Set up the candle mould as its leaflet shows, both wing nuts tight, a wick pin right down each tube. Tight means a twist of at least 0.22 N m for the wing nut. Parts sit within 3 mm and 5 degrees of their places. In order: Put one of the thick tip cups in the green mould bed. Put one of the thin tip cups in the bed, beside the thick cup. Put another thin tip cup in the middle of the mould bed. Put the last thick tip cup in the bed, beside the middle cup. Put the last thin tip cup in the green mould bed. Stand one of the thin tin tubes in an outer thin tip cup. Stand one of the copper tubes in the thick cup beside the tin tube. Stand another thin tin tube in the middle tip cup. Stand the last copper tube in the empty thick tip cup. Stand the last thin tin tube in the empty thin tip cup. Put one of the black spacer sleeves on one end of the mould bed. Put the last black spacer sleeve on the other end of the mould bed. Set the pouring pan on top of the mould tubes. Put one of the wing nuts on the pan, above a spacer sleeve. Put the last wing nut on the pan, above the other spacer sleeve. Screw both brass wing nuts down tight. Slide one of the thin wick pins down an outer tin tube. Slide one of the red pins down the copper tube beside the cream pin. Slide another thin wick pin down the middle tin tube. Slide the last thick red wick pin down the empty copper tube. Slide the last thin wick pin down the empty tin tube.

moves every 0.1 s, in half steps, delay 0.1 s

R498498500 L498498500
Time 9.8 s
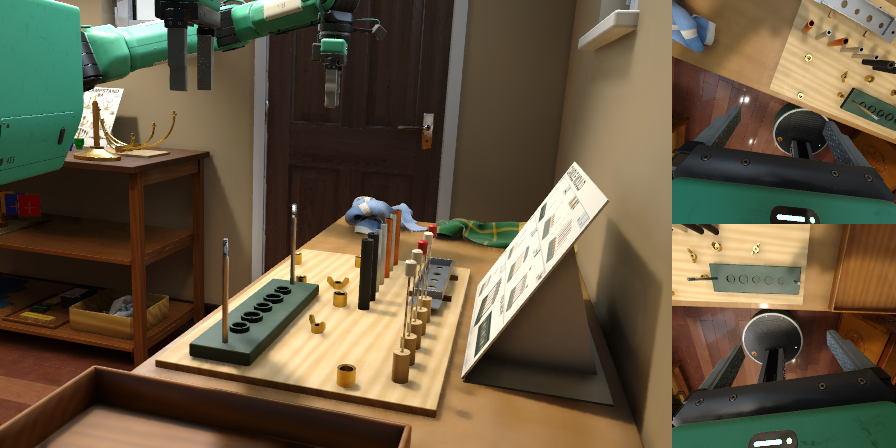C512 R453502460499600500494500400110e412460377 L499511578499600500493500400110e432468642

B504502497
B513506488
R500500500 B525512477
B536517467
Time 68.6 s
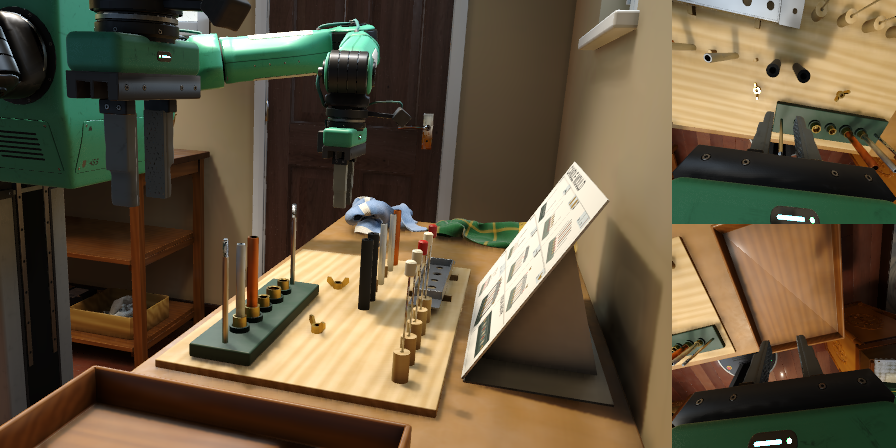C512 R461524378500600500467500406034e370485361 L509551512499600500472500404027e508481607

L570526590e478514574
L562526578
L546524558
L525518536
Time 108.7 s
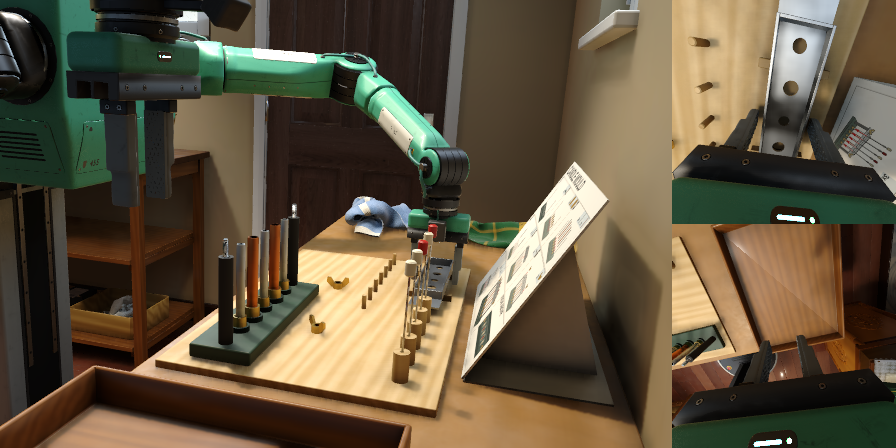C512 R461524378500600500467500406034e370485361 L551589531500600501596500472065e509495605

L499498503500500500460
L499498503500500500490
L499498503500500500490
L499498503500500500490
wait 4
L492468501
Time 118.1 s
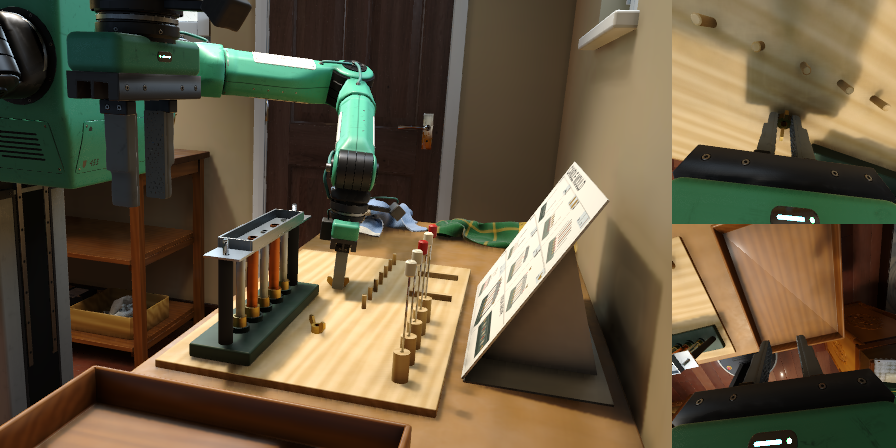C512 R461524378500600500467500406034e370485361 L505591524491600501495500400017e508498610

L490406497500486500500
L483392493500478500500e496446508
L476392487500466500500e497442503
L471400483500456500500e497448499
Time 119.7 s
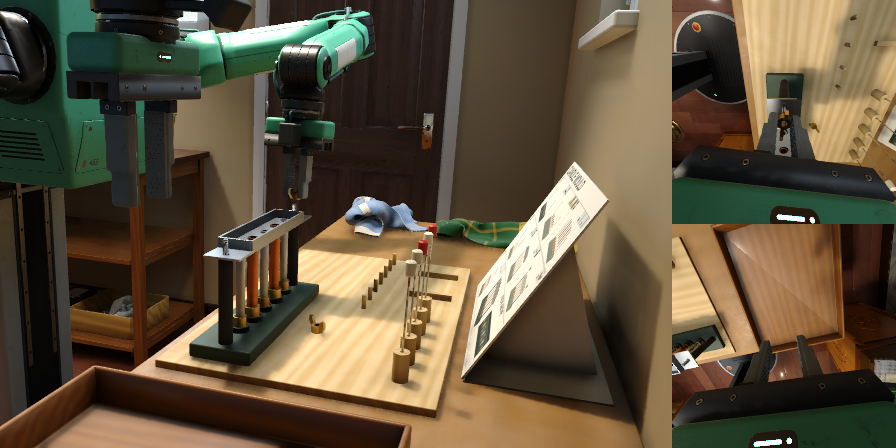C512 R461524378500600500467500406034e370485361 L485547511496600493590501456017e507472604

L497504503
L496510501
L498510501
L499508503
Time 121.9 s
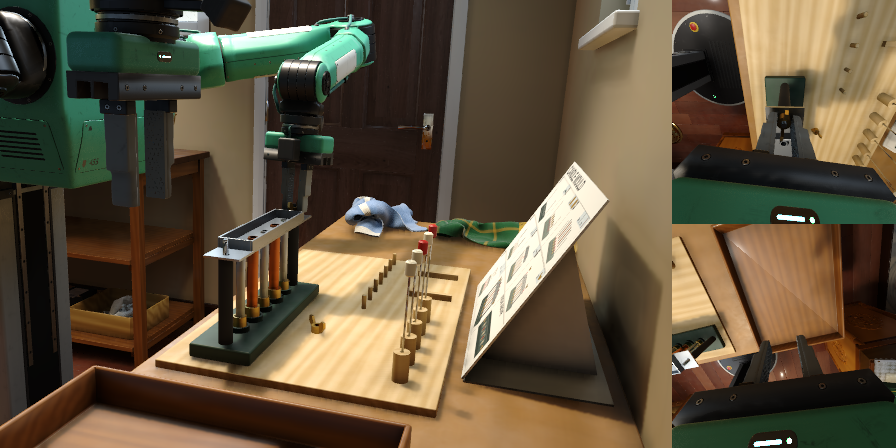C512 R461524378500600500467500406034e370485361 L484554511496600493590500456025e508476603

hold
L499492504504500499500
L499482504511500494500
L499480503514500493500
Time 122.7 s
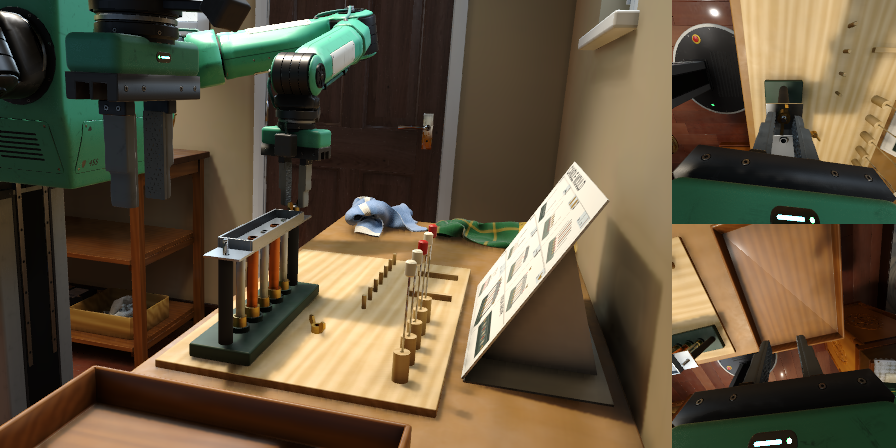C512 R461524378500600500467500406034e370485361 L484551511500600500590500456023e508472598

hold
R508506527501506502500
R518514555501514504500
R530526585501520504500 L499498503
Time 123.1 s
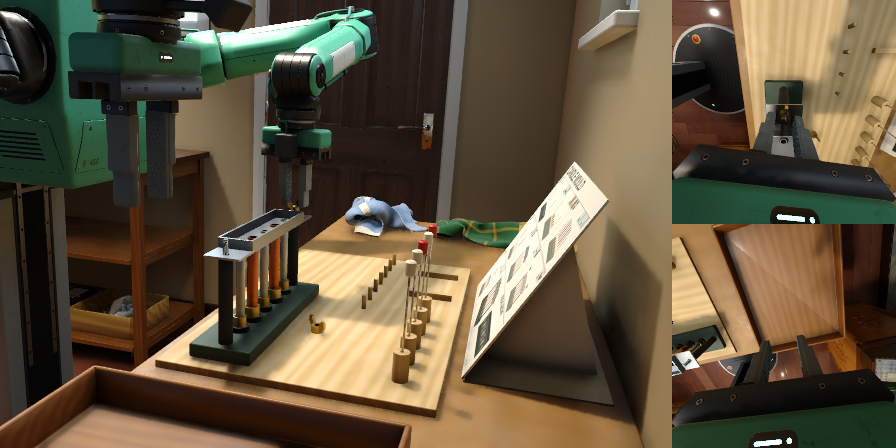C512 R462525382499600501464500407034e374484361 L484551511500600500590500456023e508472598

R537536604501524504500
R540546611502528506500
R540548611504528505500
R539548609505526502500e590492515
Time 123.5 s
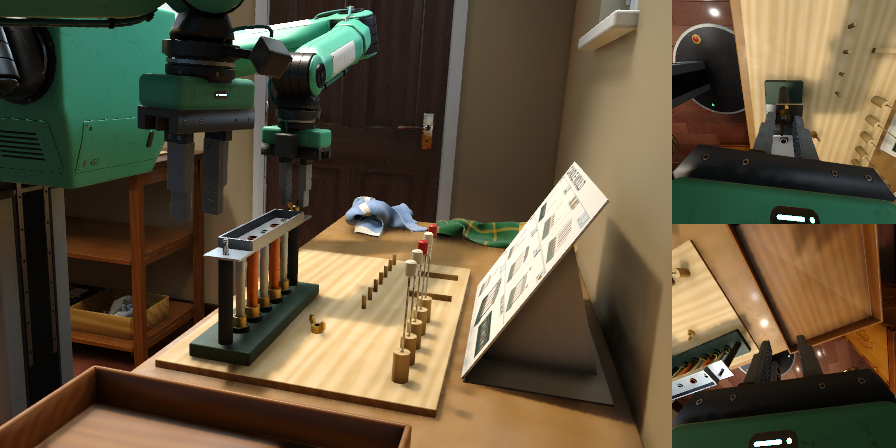C512 R470534403495600502447499415034e391482362 L484551511500600500590500456023e508472598

R540550611505526502500e597492521
R540550613503528503500e603496527
R540550613504528505500e605504533
R540550611505526502500e600510536
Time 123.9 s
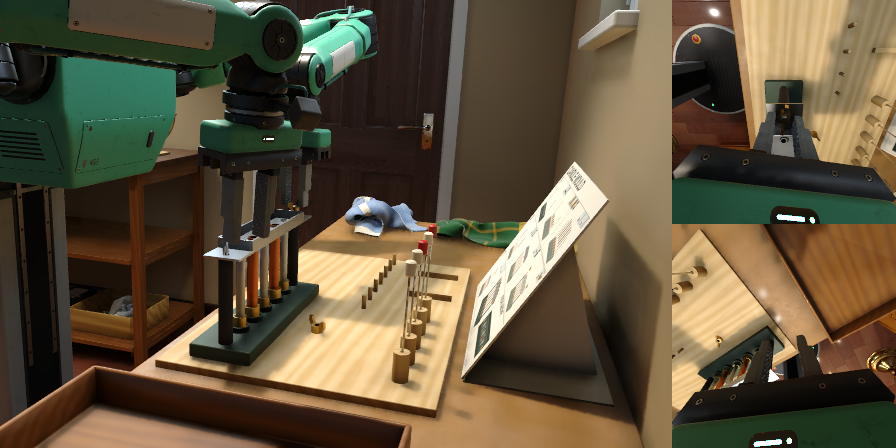C512 R479545426493600506431499427034e412481367 L484551511500600500590500456023e508472598

R541552609505526502500e600516543
R540552607505528502500e595518547
R541556609505528502500e596522555
R541556609505526502500
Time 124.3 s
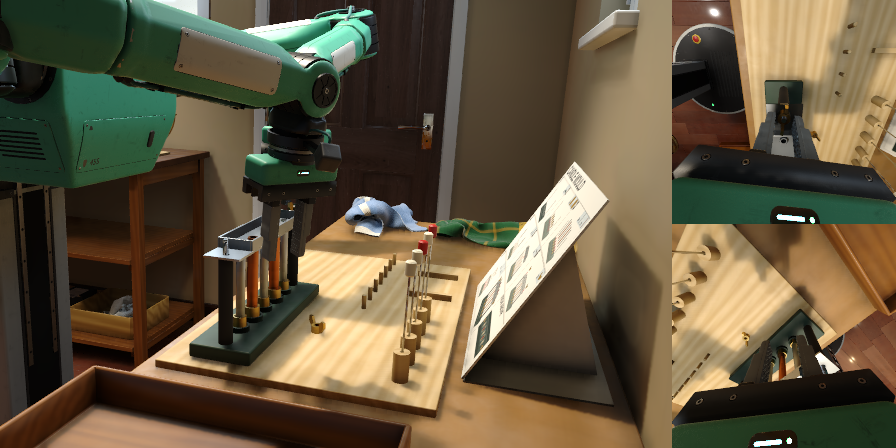C512 R487557449491599510418499442034e432485377 L484551511500600500590500456023e508472598

R540558607506526500500
R535562592506522500500
R526570572504518501500
R514570540502510499500
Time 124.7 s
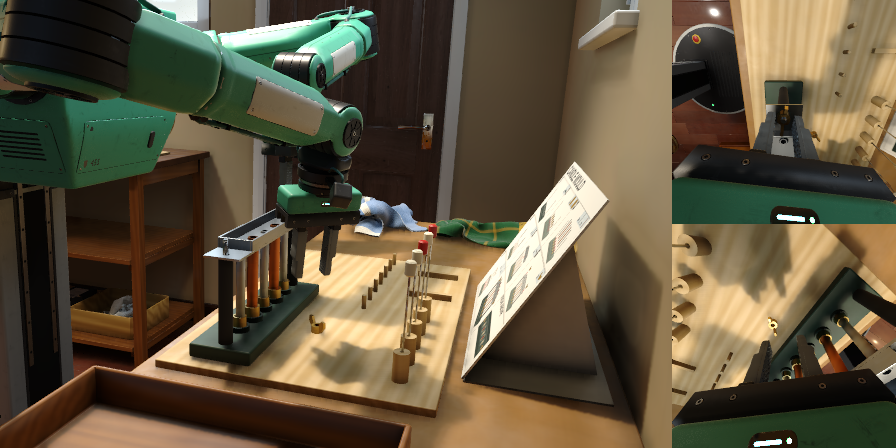C512 R495570470491598515410499457034e448493389 L484551511500600500590500456023e508472598

R505562513
R500536500
hold
hold
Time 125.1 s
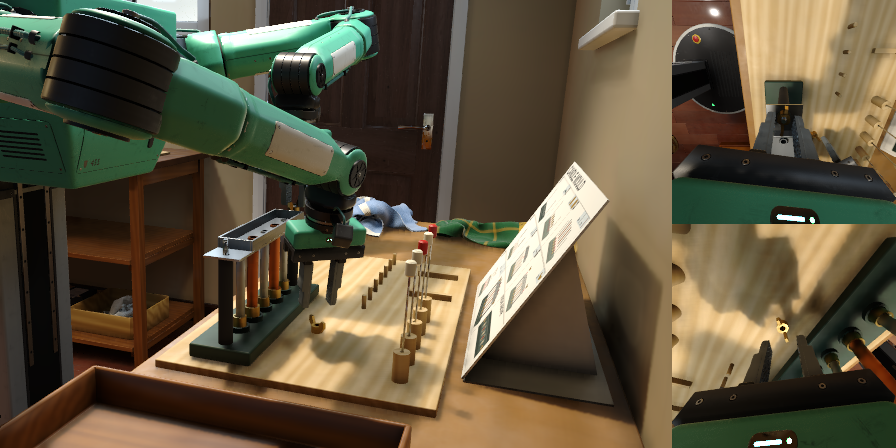C512 R496581473492598516408499460034e449498391 L484551511500600500590500456023e508472598

hold
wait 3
R499500498
hold
R497498499
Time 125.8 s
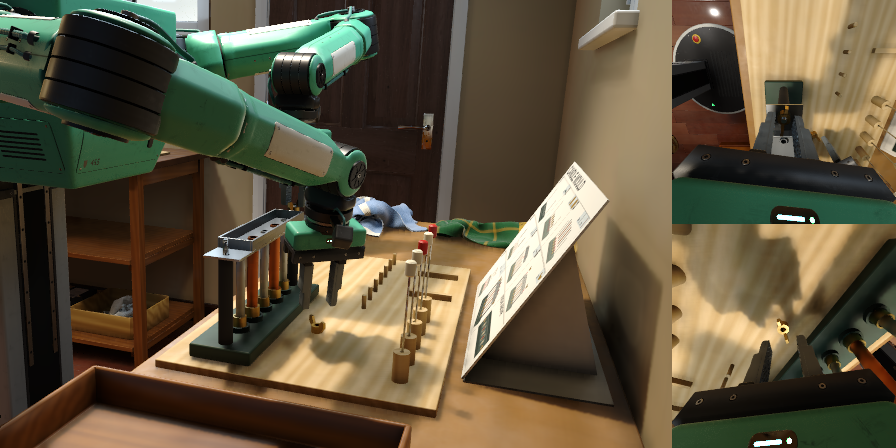C512 R497581473492598516408499460034e449498391 L484551511500600500590500456023e508472598

hold
hold
R498520501e507506508
R498540501
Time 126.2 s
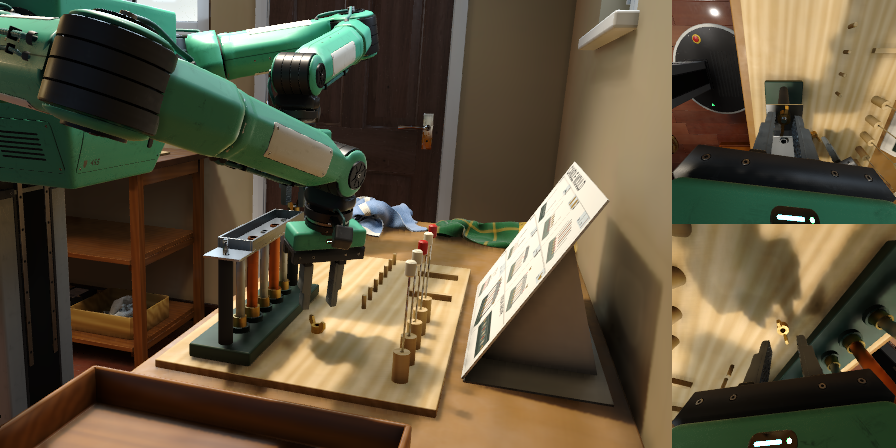C512 R497582473492598516408499460034e449498391 L484551511500600500590500456023e508472598

R498540501
R498530501
R498518501
R498510501
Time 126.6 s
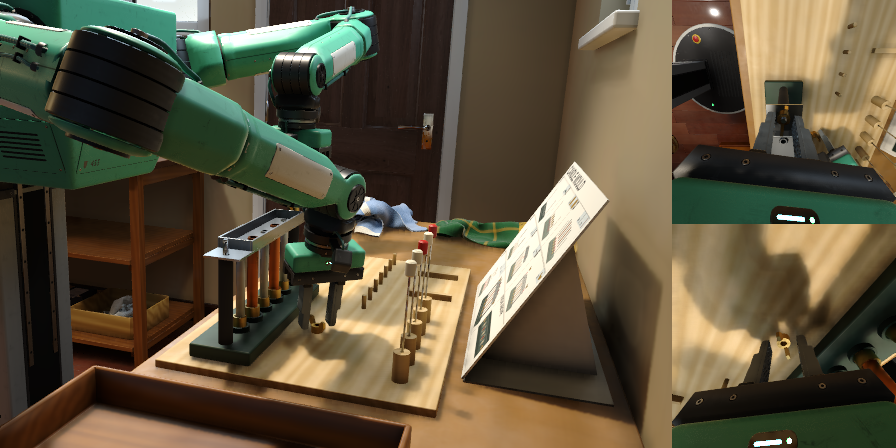C512 R497590473492598516408499460034e450502393 L484551511500600500590500456023e508472598

hold
hold
R498498501500502500466
hold
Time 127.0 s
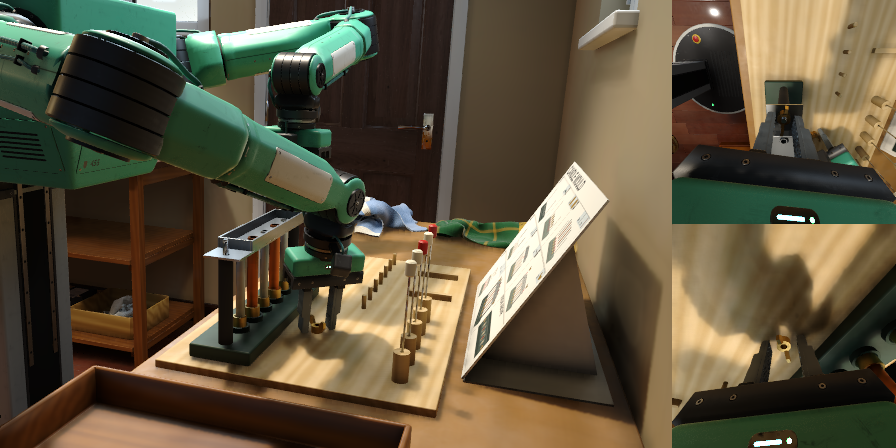C512 R497590473492598516408499460032e450502393 L484551511500600500590500456023e508472598

hold
hold
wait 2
R498470501
R498438501
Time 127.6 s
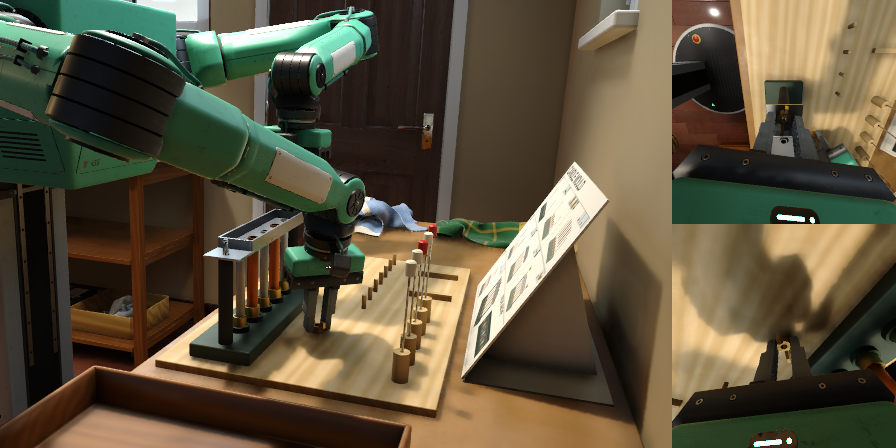C512 R496590473492598516408499461017e450501392 L484551511500600500590500456023e508472598

R500406500
R496394495500502500500
R489398468500514500500e468444469
R477414436500526500500
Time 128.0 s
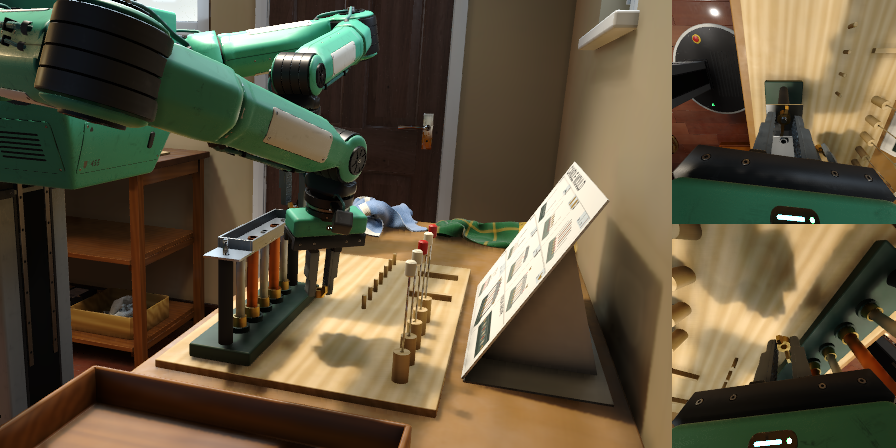C512 R496570472493598516407500462017e446491388 L484551511500600500590500456023e508472598

R465422419500536500500
R453428421501540502500
R440434434501542502500
R430436446500544500500
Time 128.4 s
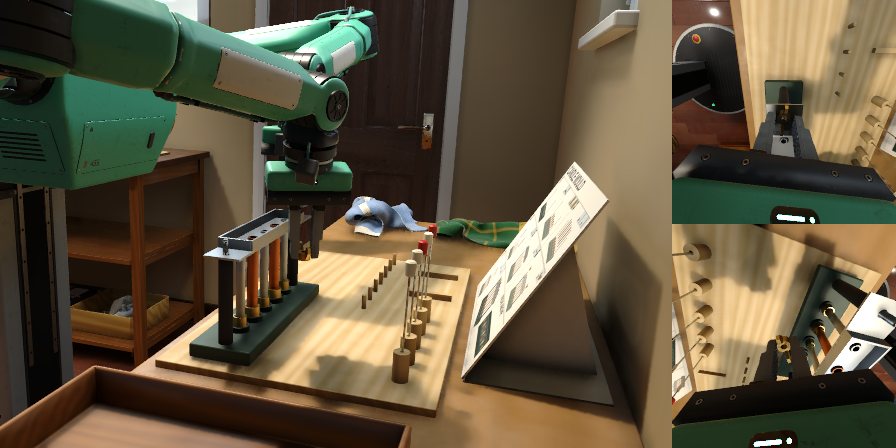C512 R489554455498598518401500488017e427483374 L484551511500600500590500456023e508472598

R414444461498546501500e406472457
R408458474499544503500
R421484488501534502500
R448510497501522502500
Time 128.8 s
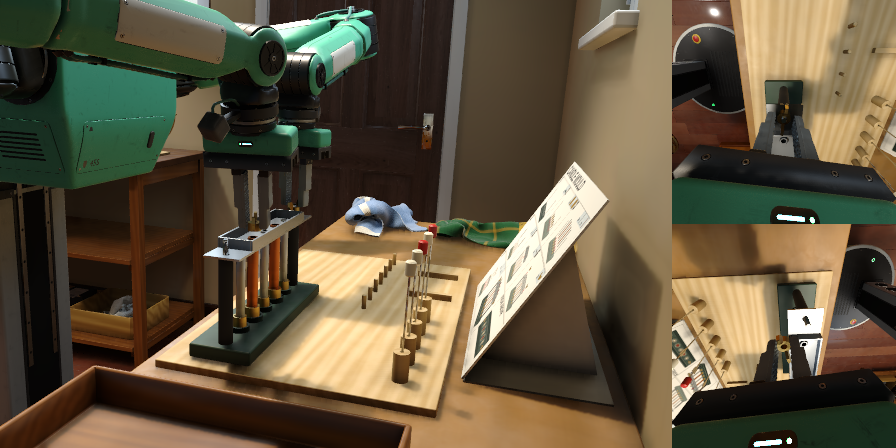C512 R471544447504598517402500521017e408480366 L484551511500600500590500456023e508472598

R473514503 L501500502
R491506503
hold
hold
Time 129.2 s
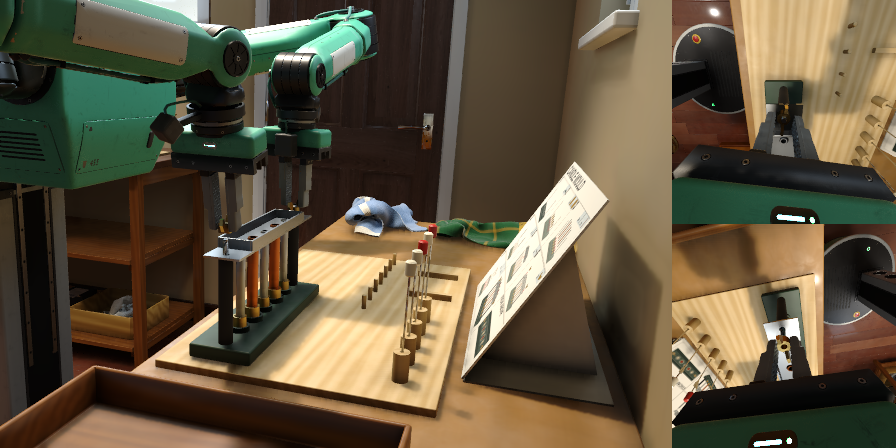C512 R466546447504598517404499527017e406481365 L485551511500600500590500456023e508472598

hold
hold
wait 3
R499506503
R499512503
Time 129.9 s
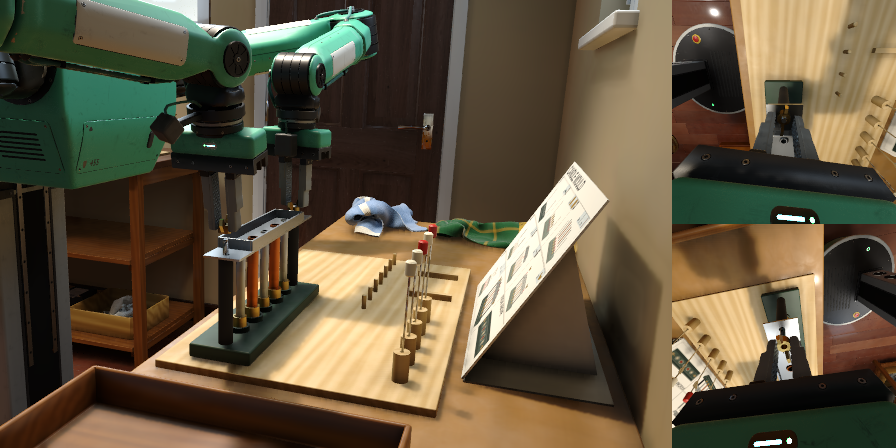C512 R466546447504598517404499527017e406481365 L484551511500600500590500456023e508472598

R501512502497500499500
R501508502
R499508503
R496508501
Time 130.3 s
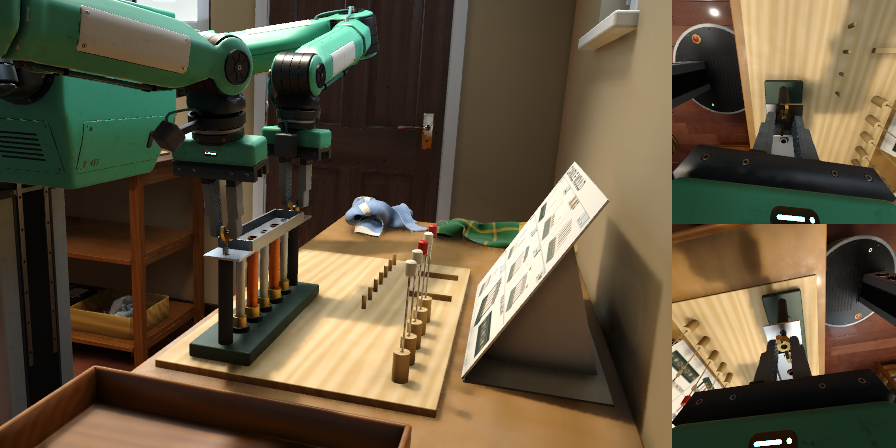C512 R466549447504599516404500527017e407482366 L484551511500600500590500456023e508472598

hold
R499500503
R499498503
hold
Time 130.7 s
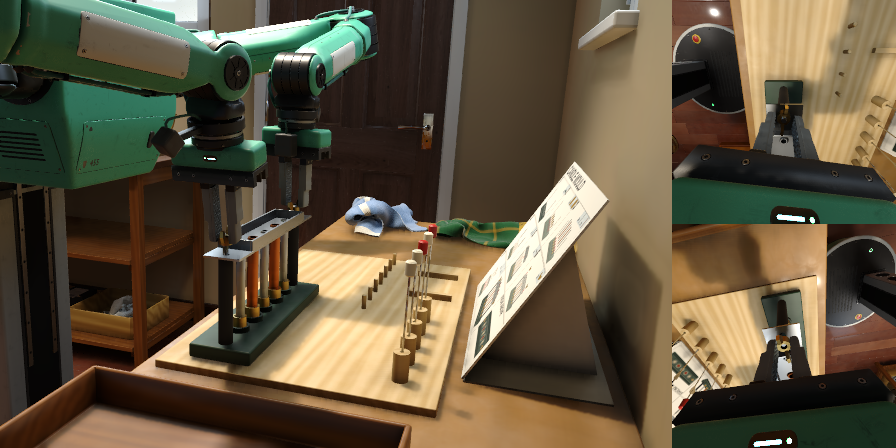C512 R466550447504599516404500527017e407483366 L484551511500600500590500456023e508472598

hold
R499506503
R499512503
R499512503
R498508501
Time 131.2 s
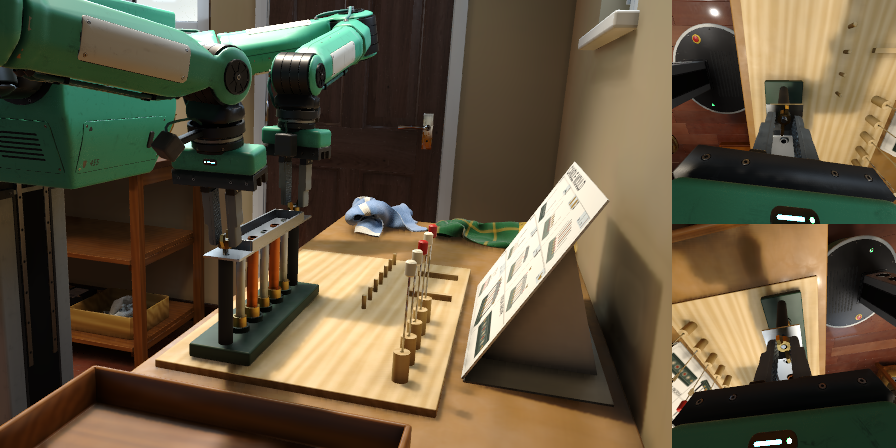C512 R466552447504599516404500527017e407484366 L484551511500600500590500456023e508472598

hold
hold
R499502503500500500510
R499502503500500500507
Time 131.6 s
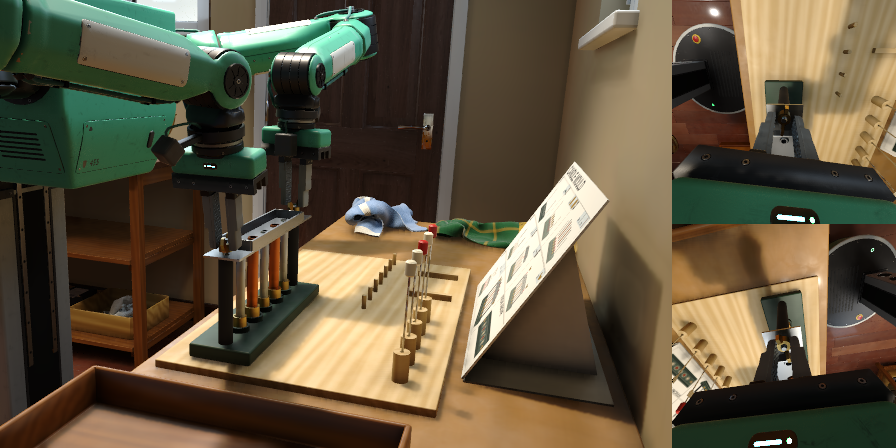C512 R466552447504599516404500527016e407484365 L484551511500600500590500456023e508472598

hold
hold
R498496501494500502500
R498490501486500503500
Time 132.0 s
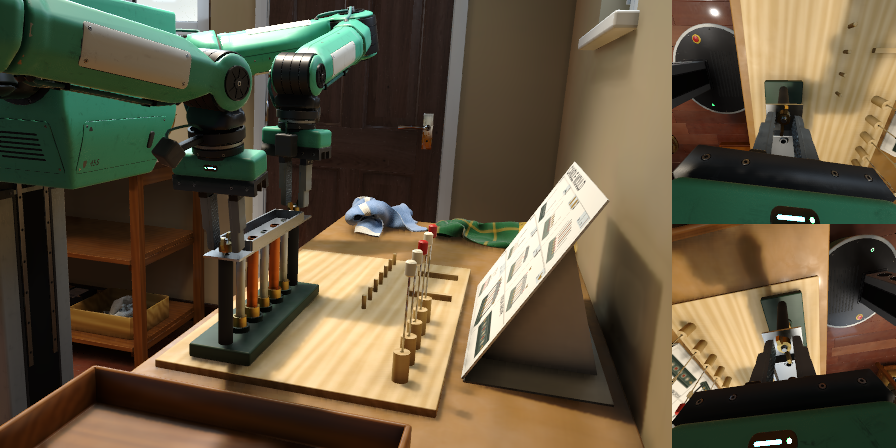C512 R466553447504599516404500527023e408484366 L484551511500600500590500456023e508472598

R499486503480500505500e543472519
R499486503477500506500
R498488501480500505500
hold
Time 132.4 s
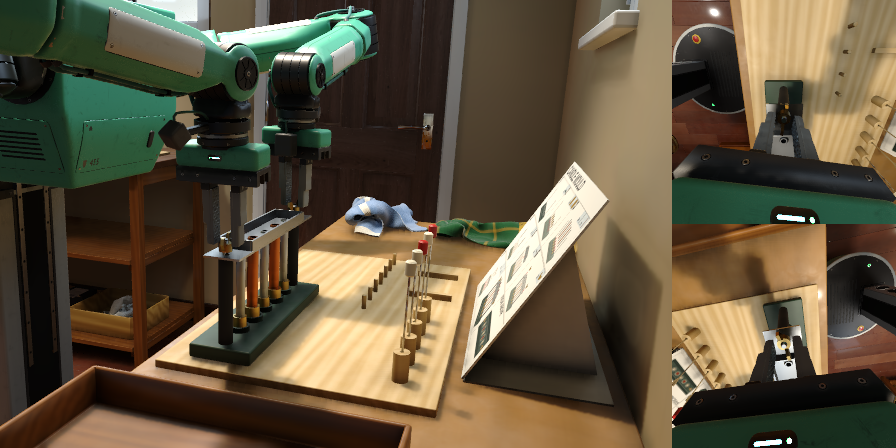C512 R466551447500600502404500527023e416478370 L484551511500600500590500456023e508472598

hold
hold
R496500501501540502490 L498498501500548500490e500502500
R497500503501580502500 L499498503500594500500
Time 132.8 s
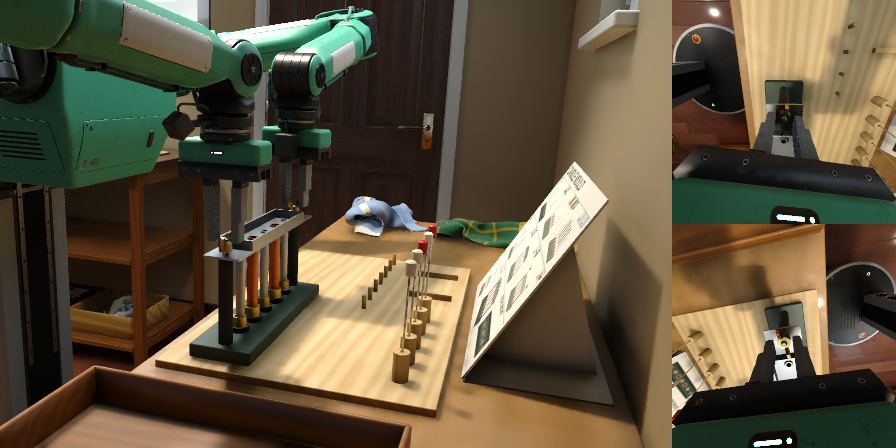C512 R466550447500600500405500530023e416478370 L484551511500600500588500452023e508472598

R499498503500594500500e499494498 L499500503500610500500
R498498501500596500500 L498500501500612500500
R496498501500596500497 L498498501500612500500e502508499
R496498501500580500496 L498498501500596500500
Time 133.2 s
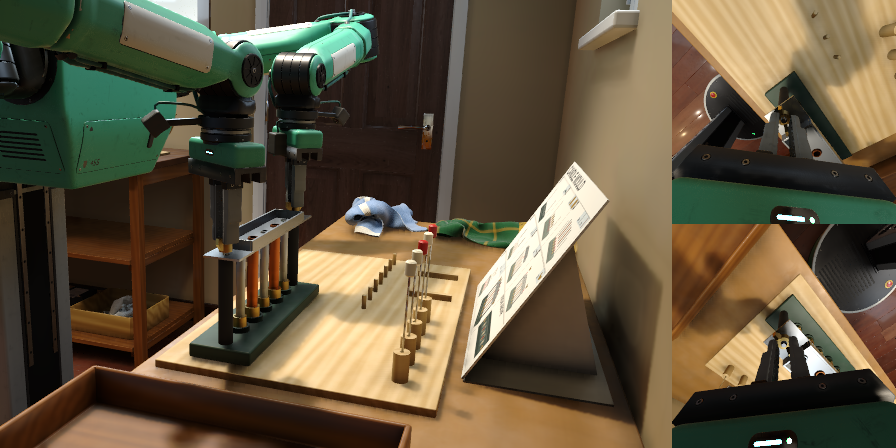C512 R466550447499600500447500585012e416478370 L484551511500600500525500403014e509474598

R496498501500506500500 L498498501500516500500
R499498503500426500540e503500501 L498498501500430500540e500492500
R499498503500388500540 L498500501500388500540
R498498501500380500540 L498500501500380500540
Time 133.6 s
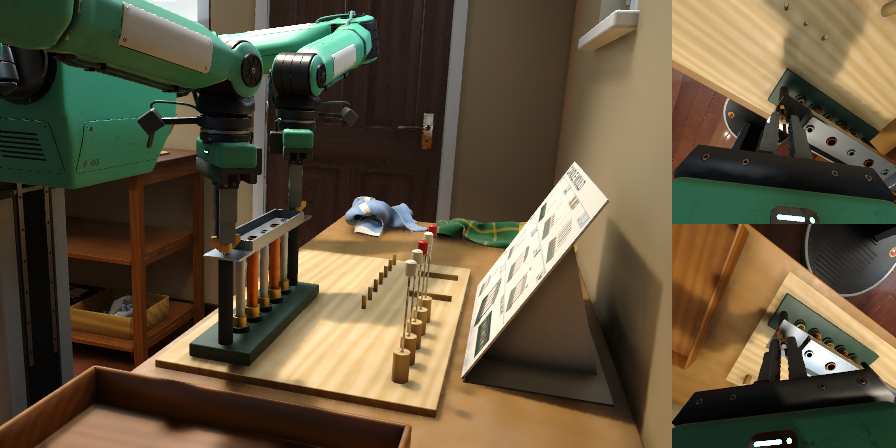C512 R466550447499600500436499577022e416478370 L484551511499600501532501405025e509473598

R498498501500380500523e502504499 L499498503500380500520e498492501
R499498503500378500500 L499498503499378498500
R499498503500378500500e505502502 L499498503499378498500
R499500503500378500500 L498498501500376500500
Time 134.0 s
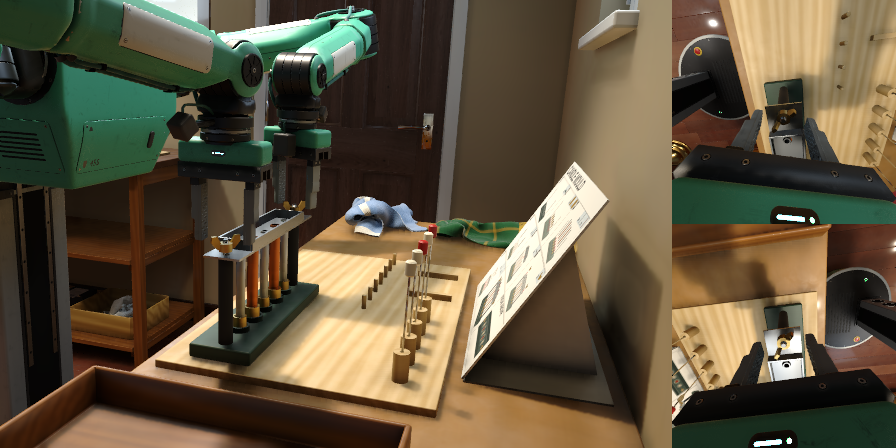C512 R466550447499600500400499499056e416479370 L484551511500600500594500465056e508471598

R498498501502378499500e500502500 L498498501498378501500e497488497
R498498501502380499500 L498500501500382500500
R498498501499380498500 L499498503500380500500
R499498503499380498500e504502501 L499498503500378500500e497488497
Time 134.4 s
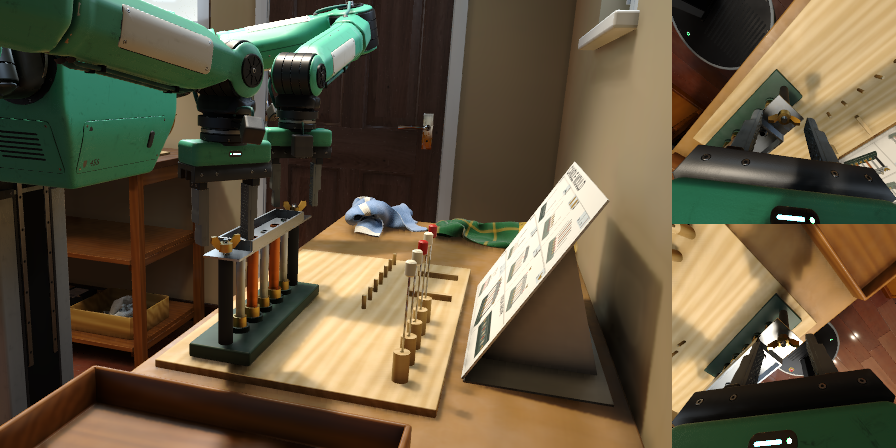C512 R466550447499600501439500421056e416480369 L484551511499600501586500552056e508469597

R499498503500378500500 L499498503500378500500
R498498501500388500460 L498498501500388500460
R498500501500430500460 L498498501500430500460
R498498501500474500460 L499498503499474498463
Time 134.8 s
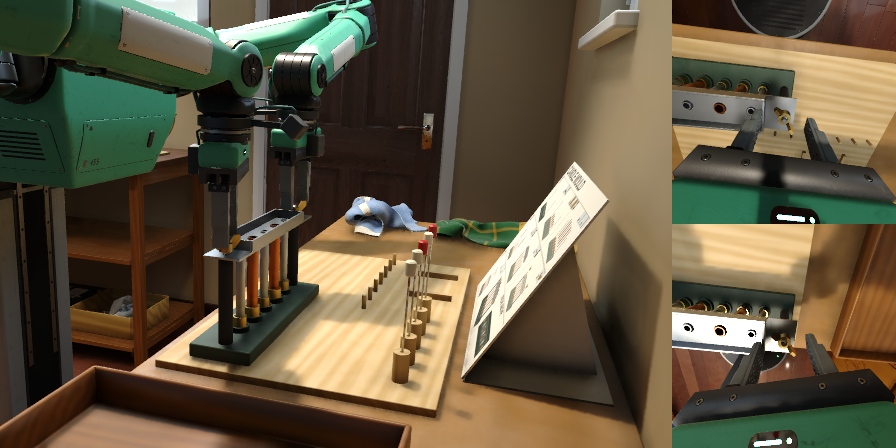C512 R466550447499600501517501402042e416481369 L485551511499600500519500598040e507467597

R499498503
L496500501500500500500
hold
R498498501500508500500e504492505 L499498503500508500500
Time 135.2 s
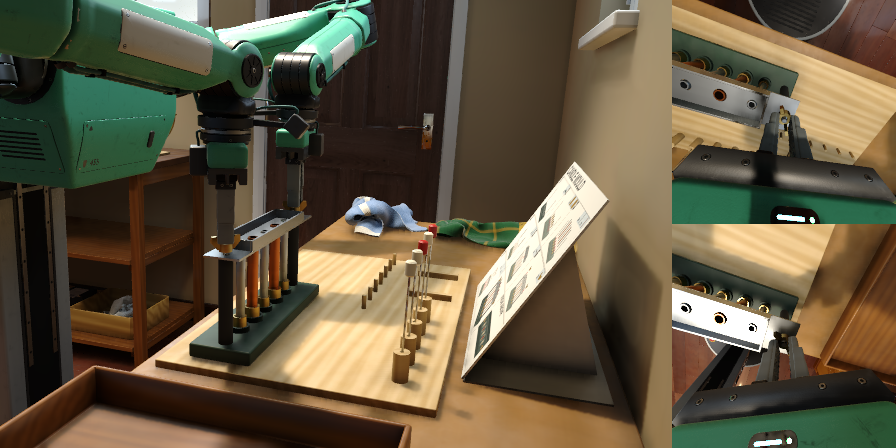C512 R466550447499600501522501402013e416481369 L484551511500600500514500599014e507466597

R499498503498550501500e503492503 L499498503500550500500e502504499
R499498503498594501500 L499498503500596500500
R499498503500616500500e503498501 L500498500500616500500e503512501
R498498501500620500500 L500500500500620500500
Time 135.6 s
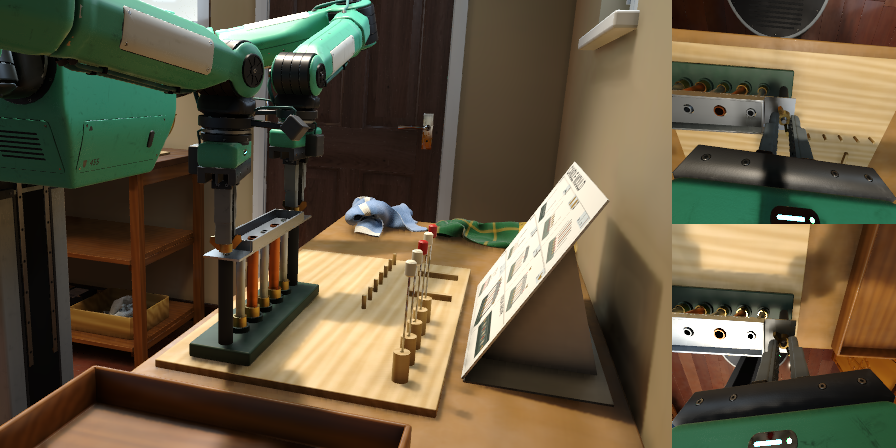C512 R466550447499600500476500403013e416479370 L484551511499600501557500582014e508468597

R498498501500622500500 L498500501500622500500
R498498501500622500500e503496501 L498500501500622500500e503512503
R498498501500620500500 L498500501498620501500
R498498501500620500500e504496505 L498498501498620501500
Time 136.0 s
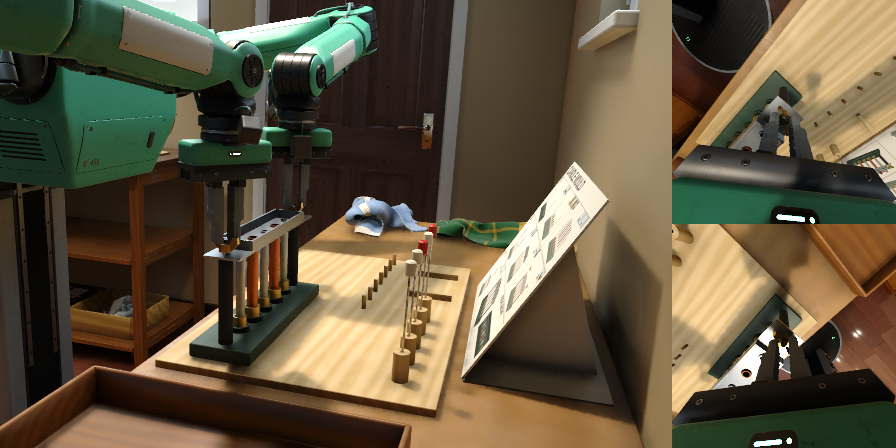C512 R466550447499600501409499458013e416479370 L484551511500600501600500507014e508470597

R498500501500622500500 L499498503500622500500
R498500501498624501500e503496503 L499498503500624500500e503510501
R498500501498622501500 L499500503500620500500
R497498503500620500500e503494503 L498500501499620498500
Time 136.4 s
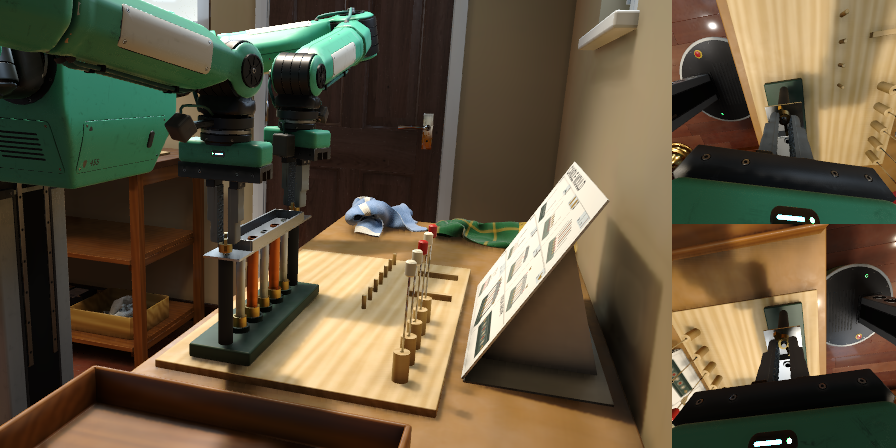C512 R466550447499600500411499546013e416478370 L484551511499600500567501426014e509473598

R497498503500620500500 L498498501500620500500
R496498501500604500500 L498498501500604500500e501508497
R496498501500522500500 L498498501500522500500
R498498501500430500540e503500501 L498498501500432500540
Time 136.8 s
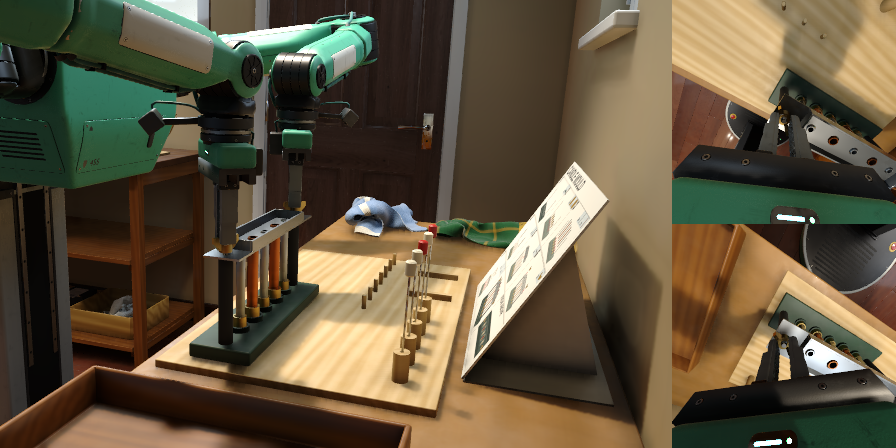C512 R466550447499600500467499594013e416478370 L484551511500600500498500400014e509474598

R499498503500388500540 L498500501500388500540e499490496
R499498503500380500540 L499500503500380500535
R499500503499378498522 L499498503500378500500
R498500501499378498500e502504499 L499498503499378498500e497490499
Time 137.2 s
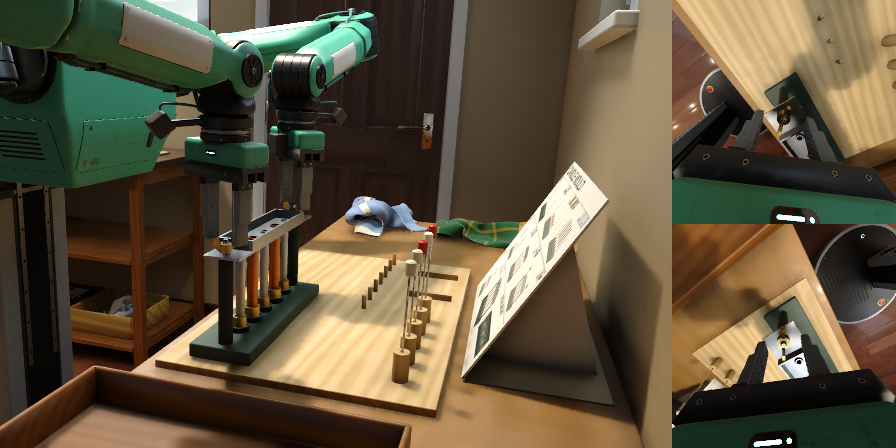C512 R466550447499600500409499541056e416479370 L484551511499600501570501429057e509473598

R498498501500380500500 L498498501499380498500
R499496503500380500500 L498498501500380500500e498488494
R499498503500380500500 L498500501498380501500
R498498501500378500500e503498503 L499498503498378501500
